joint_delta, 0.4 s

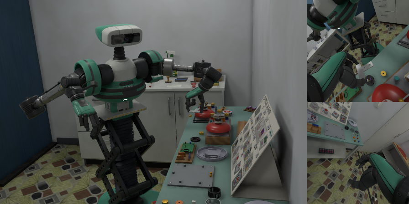R joints -5 69 32 128 70 -82 21, 430 -362 192, 0 0 -100, 100 9 0, 49, tips 15 14 124, 24 79 125, 6 79 125, -10 40 66, -21 39 60. L joints 88 45 -75 85 119 -110 -103, 445 191 153, -1 1 -100, 87 49 -1, 34, tips 15 -12 125, 15 -78 125, 6 -45 63, -10 -42 56, -22 -42 51. Torso joints 239. Base. Camera 1607 -810 648, -81 52 -28, 56 83 -7

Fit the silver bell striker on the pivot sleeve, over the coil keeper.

R500500499497500502498501t500500500i500500500m500500500l499500499 L500497500497500500501485t501490499i501511499m500500500r500500500l501501500 B444562532
